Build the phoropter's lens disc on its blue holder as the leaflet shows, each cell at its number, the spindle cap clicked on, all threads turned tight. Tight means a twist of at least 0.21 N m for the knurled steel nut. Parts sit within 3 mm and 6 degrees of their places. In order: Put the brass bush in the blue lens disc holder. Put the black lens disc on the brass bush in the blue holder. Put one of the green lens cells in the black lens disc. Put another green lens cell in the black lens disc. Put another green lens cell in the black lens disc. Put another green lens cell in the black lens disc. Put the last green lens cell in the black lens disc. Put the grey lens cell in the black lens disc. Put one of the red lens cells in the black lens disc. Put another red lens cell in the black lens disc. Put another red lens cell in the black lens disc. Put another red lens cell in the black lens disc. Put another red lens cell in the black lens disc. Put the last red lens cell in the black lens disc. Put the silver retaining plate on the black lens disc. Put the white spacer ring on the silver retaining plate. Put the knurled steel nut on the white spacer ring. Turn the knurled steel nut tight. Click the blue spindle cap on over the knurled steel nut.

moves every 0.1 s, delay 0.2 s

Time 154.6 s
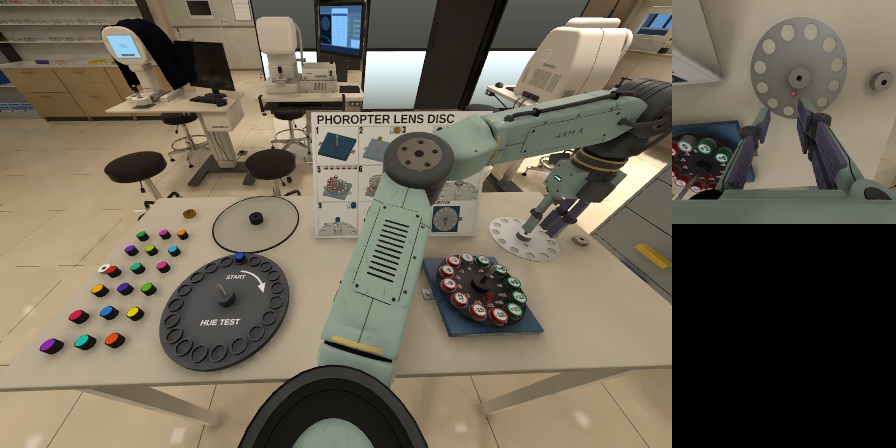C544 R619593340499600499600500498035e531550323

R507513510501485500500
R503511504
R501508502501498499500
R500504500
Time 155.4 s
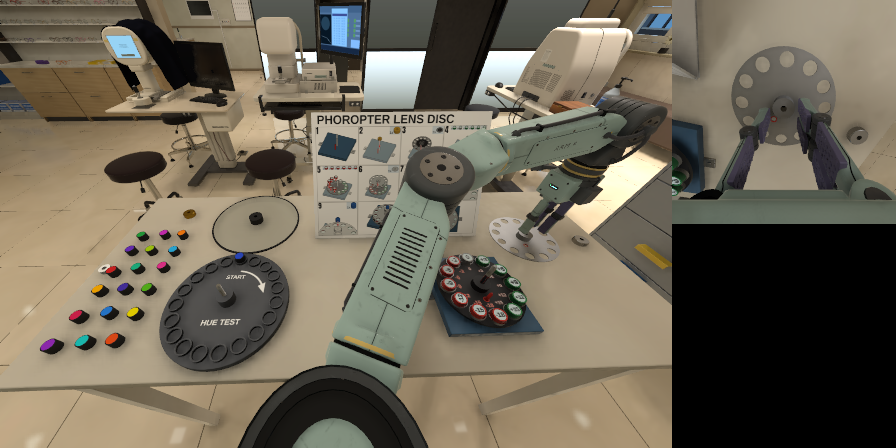C544 R624601347500600500596500528035e539555321

R500506501500500500511
R499512502
R499514502
R500512500
R500508499
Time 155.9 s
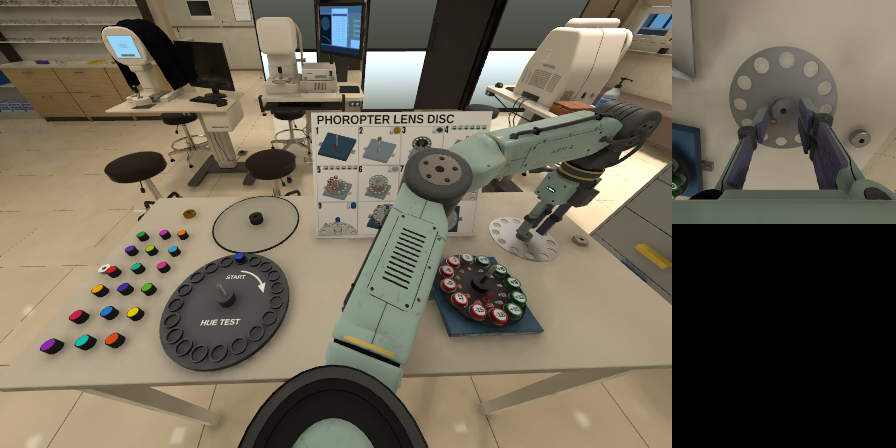C544 R624603347500600500596500528041e538556322

R500505500
hold
hold
hold
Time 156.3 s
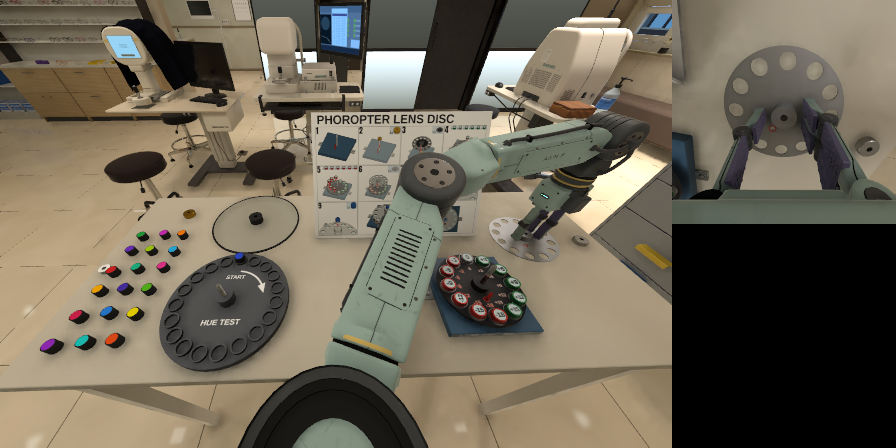C544 R624607348500600500596500528046e538558323

R500500500500500500477
hold
hold
hold
hold
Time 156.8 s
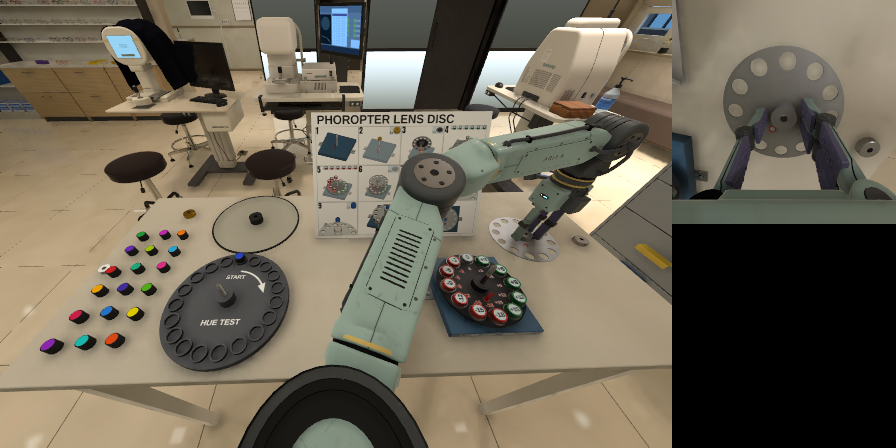C544 R624607348500600500596500528039e538558323

hold
hold
R500500500500500500490
hold
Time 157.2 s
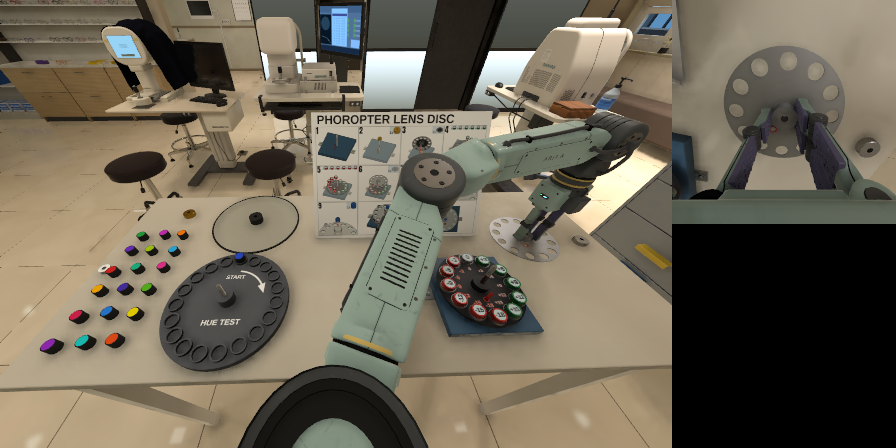C544 R624607348500600500596500528029e538558323

hold
hold
hold
R500490500
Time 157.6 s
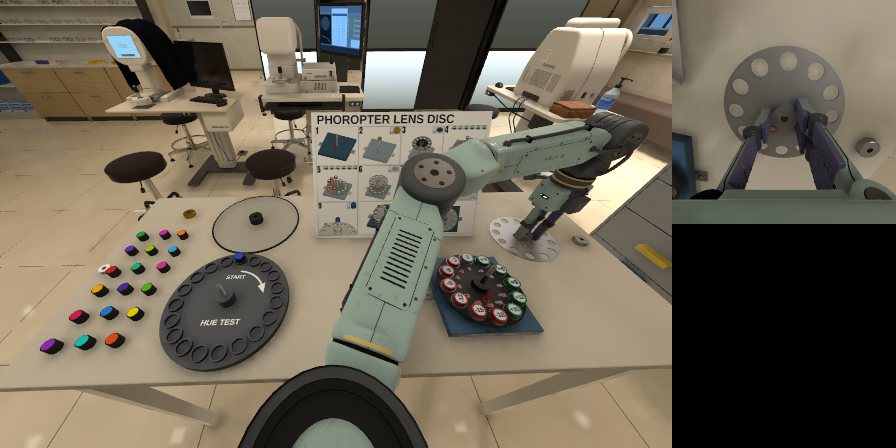C544 R624607348500600500596500528029e538558323

R499479498
R494470490500498500500e495482496
R487467480500497500500e485478499
R479470473500496501500e476477501
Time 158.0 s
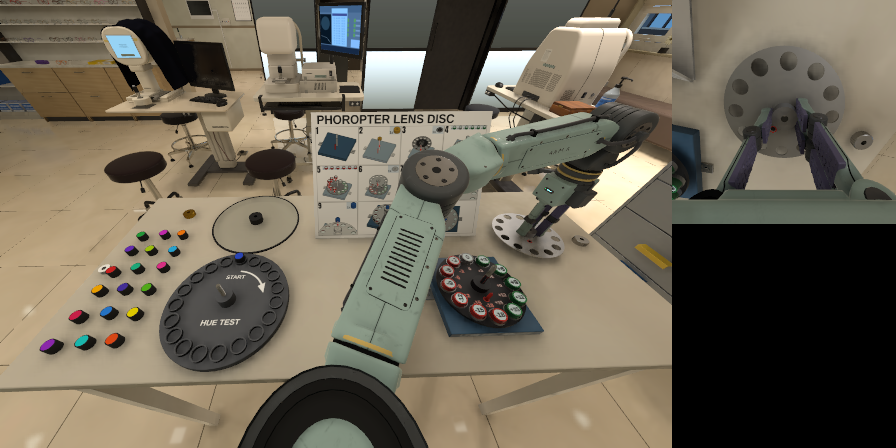C544 R623601347500600500596500528029e538556322

R473474469500495501500e468478502
R469477468499493500500e464480503
R466480468499493500500e465491506
R464482469499493501500e466496506
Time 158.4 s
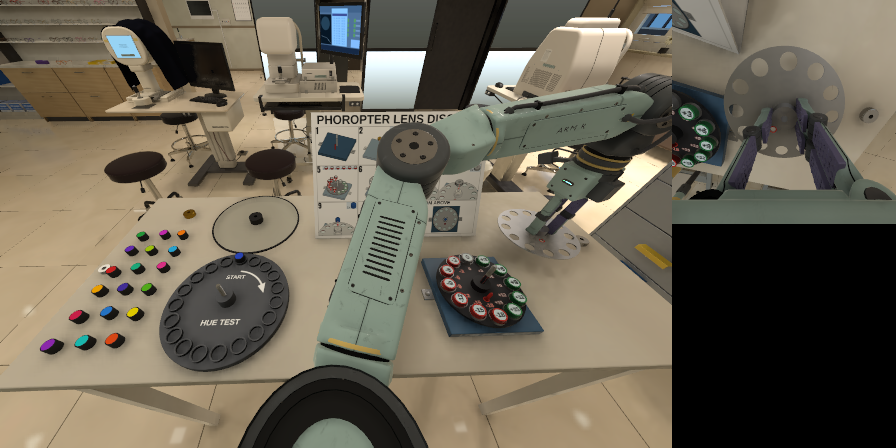C544 R614589335500600501594499534029e528547322

R462484471499493501500
R461485473498493501500
R459486472499493501500e464497502
R457488473499492501500e465503503
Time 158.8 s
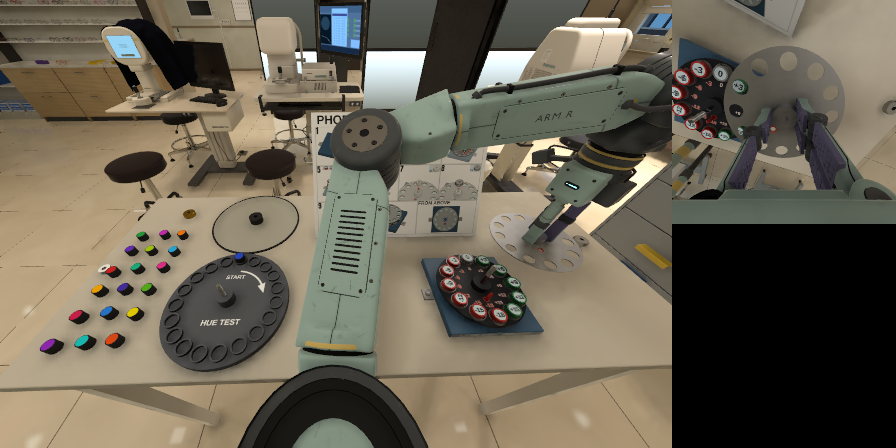C544 R599582323500600501590499544029e513543324

R458492475499493501500e465503501
R462496479499494501500e467500498
R468499483499494501500e471499497
R479504489e480500498
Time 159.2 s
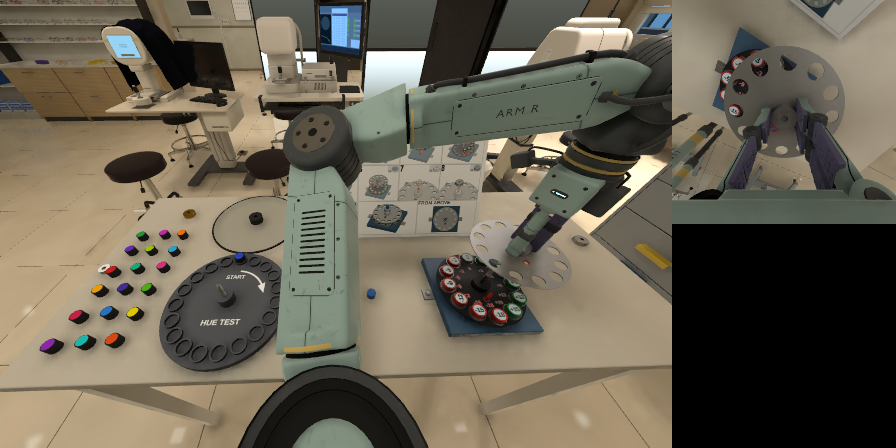C544 R581578312500600501585499553029e497542325

R489507494499498500500e489503500
R495507497499498500500
R498505499
R500504500
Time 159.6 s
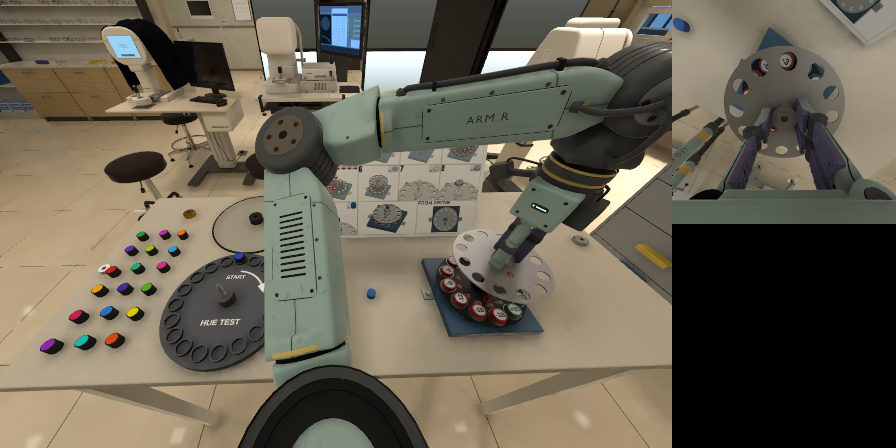C544 R573580307500600501582500557029e488542324

hold
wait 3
R500501500
R500502500
R500503500
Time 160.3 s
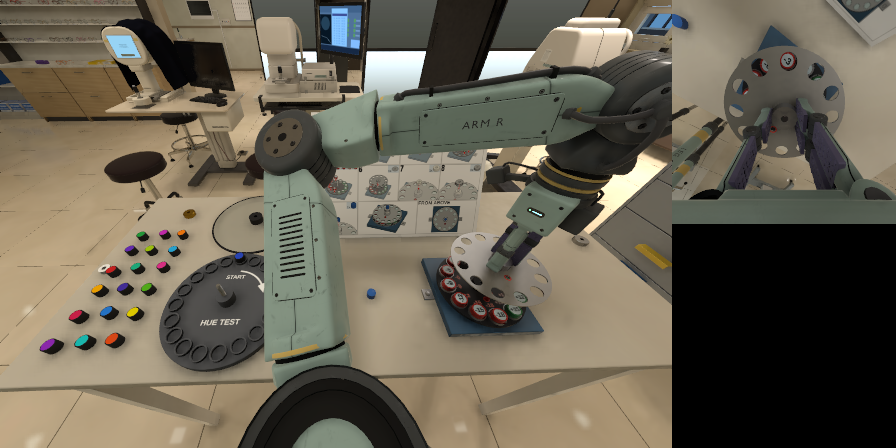C544 R573581307500600500581500558029e487543324

R500504500
R500504500
R500503500
hold
